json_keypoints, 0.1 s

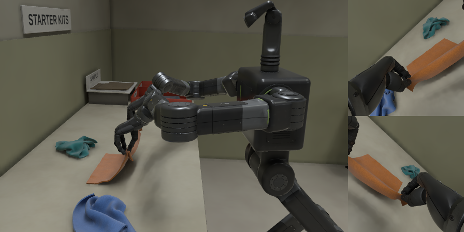R 489 -228 154, 4 0 -100, 100 0 4, 0, tips 15 38 125, 20 50 126, 4 51 125, -13 47 122, -28 49 109. L 512 -14 133, 4 -1 -100, -99 14 -4, 0, tips 15 -35 124, 21 -50 126, 4 -51 126, -12 -47 122, -27 -49 109. Base. Camera 398 1085 602, -5 -96 -29, -100 4 4
{"right": {"points": [485.3, -228.1, 274.4, 479.5, -228.1, 154.1, 499.5, -228.0, 154.8], "thumb": [15.3, 38.2, 124.7], "index": [20.5, 50.4, 125.6], "middle": [4.4, 51.2, 125.4], "ring": [-12.8, 46.5, 121.9], "little": [-27.7, 49.1, 108.9]}, "left": {"points": [507.4, -13.2, 253.2, 502.4, -12.9, 132.9, 522.5, -15.8, 133.8], "thumb": [14.8, -35.5, 124.4], "index": [20.8, -50.3, 125.6], "middle": [4.2, -51.3, 125.9], "ring": [-12.4, -47.4, 121.8], "little": [-27.3, -49.1, 108.9]}, "base": [0.0, 0.0, 0.000]}

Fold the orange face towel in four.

{"right": {"points": [472.1, -216.9, 299.8, 466.0, -216.9, 179.5, 486.0, -216.9, 180.2], "thumb": [19.8, 72.9, 107.0], "index": [19.2, 31.1, 116.8], "middle": [4.9, 41.5, 120.4], "ring": [-12.8, 47.0, 121.9], "little": [-27.5, 50.0, 108.9]}, "left": {"points": [495.4, 0.9, 282.9, 489.8, 1.4, 162.7, 509.6, -1.4, 163.4], "thumb": [19.8, -70.5, 107.3], "index": [18.9, -30.3, 116.2], "middle": [5.0, -39.3, 119.7], "ring": [-12.4, -47.3, 121.8]}, "base": [0.0, 0.2, 0.000]}
